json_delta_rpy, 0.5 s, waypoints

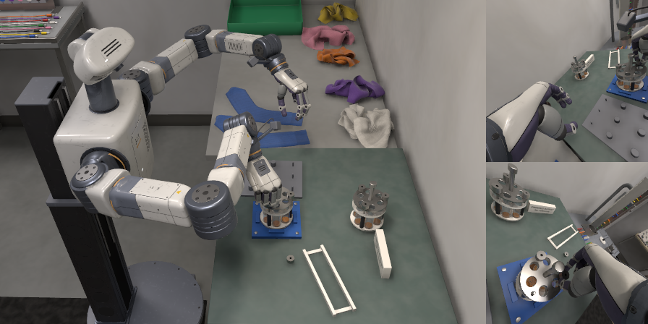R 489 -128 113, 0 0 -100, 59 -81 0, 7, tips 15 32 124, 16 62 125, 7 44 72, -10 41 63, -21 40 57. L 560 186 183, 0 -30 -95, -82 55 -17, 38, tips 15 -21 124, 24 -73 126, 6 -73 125, -10 -40 66, -21 -39 59. Camera 495 -1081 1069, -6 76 -65, 100 4 -4

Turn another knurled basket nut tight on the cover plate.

{"right": {"position": {"x": 0.1, "y": 0.2, "z": -0.1}, "grip": 0.11, "thumb": {"thumb_x": -11.1, "thumb_y": -1.2, "thumb_z": -0.4}, "index": {"index_x": 10.7, "index_y": 0.9, "index_z": 0.0}, "middle": {"middle_x": 0.0, "middle_y": -0.1, "middle_z": -0.4}, "ring": {"ring_x": 0.0, "ring_y": 0.0, "ring_z": -0.4}, "little": {"little_x": 0.2, "little_y": 0.0, "little_z": 0.1}}, "left": {"position": {"x": -0.1, "y": 0.2, "z": 0.0}, "grip": 0.40, "thumb": {"thumb_x": 0.2, "thumb_y": 0.6, "thumb_z": 0.2}, "index": {"index_x": 0.1, "index_y": -0.6, "index_z": 0.0}, "middle": {"middle_x": 0.0, "middle_y": -0.8, "middle_z": 0.0}, "ring": {"ring_x": -0.3, "ring_y": -0.4, "ring_z": -0.5}, "little": {"little_x": 0.2, "little_y": 0.1, "little_z": -0.1}}}
